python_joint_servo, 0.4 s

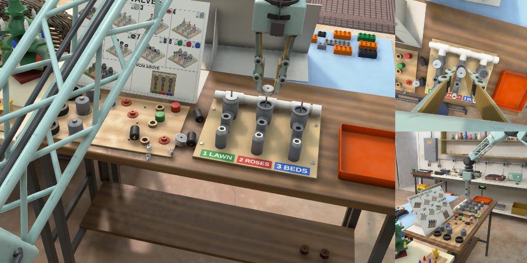R joints 41 55 74 0 51 -20, 748 -621 943, 0 0 -100, -35 -94 0, 31. Torso joints 177. Base. Camera -273 -190 1662, 75 -18 -63, -21 -98 3
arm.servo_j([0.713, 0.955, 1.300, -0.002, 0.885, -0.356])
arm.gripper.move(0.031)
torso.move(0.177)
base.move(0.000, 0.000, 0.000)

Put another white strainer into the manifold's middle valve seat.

arm.servo_j([0.713, 0.974, 1.307, -0.002, 0.859, -0.356])
arm.gripper.move(0.028)
